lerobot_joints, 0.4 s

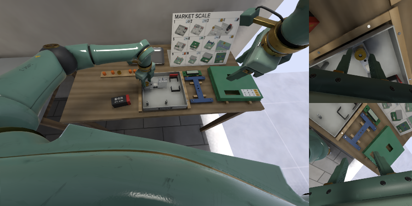R joints 100 55 -78 130 -137 116 -34, 425 -209 310, 34 0 -94, 88 -34 32, 62. L joints 76 28 -89 87 -137 97 96, 495 129 65, 0 0 -100, 90 -43 0, 40. Torso joints 351. Base. Camera 123 12 566, 44 8 -90, 19 -98 0
{"right_j1.pos": 100.4, "right_j2.pos": 54.5, "right_j3.pos": -78.3, "right_j4.pos": 130.3, "right_j5.pos": -136.6, "right_j6.pos": 116.3, "right_j7.pos": -34.2, "right_grip.pos": 56, "left_j1.pos": 75.9, "left_j2.pos": 27.8, "left_j3.pos": -89.2, "left_j4.pos": 87.1, "left_j5.pos": -137.4, "left_j6.pos": 96.8, "left_j7.pos": 96.1, "left_grip.pos": 37, "t1.pos": 350.7, "forward.pos": 0.0, "left.pos": 0.0, "turn_left.pos": 0.0}

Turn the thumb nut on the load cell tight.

{"right_j1.pos": 100.4, "right_j2.pos": 54.5, "right_j3.pos": -78.3, "right_j4.pos": 130.3, "right_j5.pos": -136.6, "right_j6.pos": 116.3, "right_j7.pos": -34.2, "right_grip.pos": 56, "left_j1.pos": 75.8, "left_j2.pos": 27.8, "left_j3.pos": -89.1, "left_j4.pos": 87.2, "left_j5.pos": -137.6, "left_j6.pos": 96.9, "left_j7.pos": 97.1, "left_grip.pos": 17, "t1.pos": 350.7, "forward.pos": 0.0, "left.pos": 0.0, "turn_left.pos": 0.0}
